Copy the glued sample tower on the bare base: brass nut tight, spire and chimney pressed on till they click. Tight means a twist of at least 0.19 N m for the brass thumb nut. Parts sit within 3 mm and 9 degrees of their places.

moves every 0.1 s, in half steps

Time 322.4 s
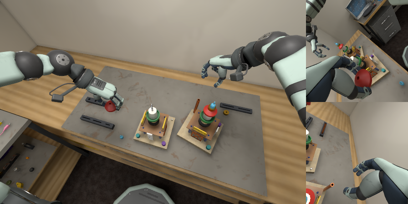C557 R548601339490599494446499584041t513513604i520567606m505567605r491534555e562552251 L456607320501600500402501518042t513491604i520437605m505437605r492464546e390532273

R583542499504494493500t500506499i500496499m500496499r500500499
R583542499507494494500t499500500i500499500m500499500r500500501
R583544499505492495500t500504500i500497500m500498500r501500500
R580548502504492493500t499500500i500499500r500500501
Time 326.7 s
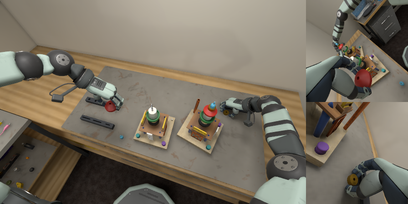C557 R582663339499600500438499578030t513518604i520561605m505560605r492534556e570592259 L456607320501600500402501518042t512491604i520437605m505437605r492464546e390532273

hold
Rt500503500i500496500m500497500
Rt500504500i500495500m500496500
Ri500495500m500496500
Rt500504500i500495500m500496500
Ri500495500m500496500
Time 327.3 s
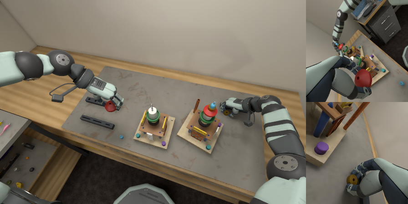C557 R582663339499600500438499578022t513521604i520556605m505557605r492534556e570592259 L456607320501600500402501518042t512491604i520437605m505437605r492464546e390532273

Rt500499500i500499500m501500500
Rt500504499i499498499m500499499r500500499
Rt500509498i499497499m500497499r500500497
Rt501512497i499495498m499496498
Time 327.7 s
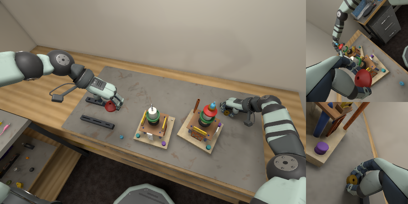C557 R582663339499600500438499578021t513522604i520555605m505556605r492534555e570592259 L456607320501600500402501518042t512491604i520437605m505437605r492464546e390532273

hold
Ri499494498m500495498r500500498
Ri499494499r500500498
Rr500500498
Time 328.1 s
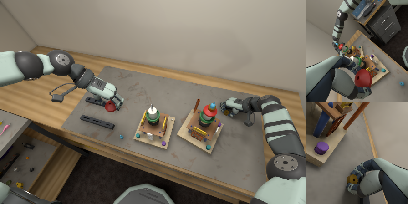C557 R582663339499600500438499578020t513523604i520555605m505556605r492534552e570592259 L456607320501600500402501518042t512491604i520437605m505437605r492464546e390532273

Rr500500498
hold
R497496497r500500498 L501498498
R496492499 L508494500
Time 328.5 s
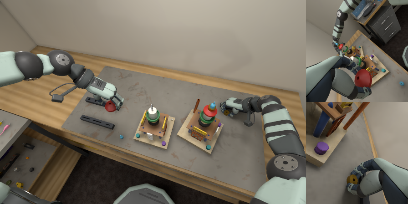C557 R582663339499600500438499578020t513523604i520555605m505556605r492534550e570591259 L456607320501600500402501518042t512491604i520437605m505437605r492464546e390532273

R496486499 L515490502
R497480497r500501499 L521488502500498500500
R499480496 L525488501
R497480497 L525486499500498500500
